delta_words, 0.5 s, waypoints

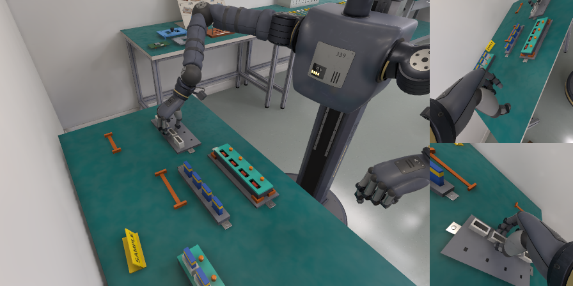R -155 610 793, 0 100 0, -83 0 -55, 17, tips 15 30 124, 24 61 125, 6 62 125, -10 40 66, -22 39 60. L 356 463 366, 2 100 0, 100 -2 -2, 27, tips 15 -18 124, 15 -76 125, 7 -43 74, -10 -40 66, -21 -39 59. Base. Camera 646, 1 64 77, 100 -1 0

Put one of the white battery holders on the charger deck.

R right 7 up 32 near 5 close 17t503532487i497484494m499487494r500500495l501501495 L right 0 open 1t500500500i500500500m500500500r500500500l500500500 B500500500
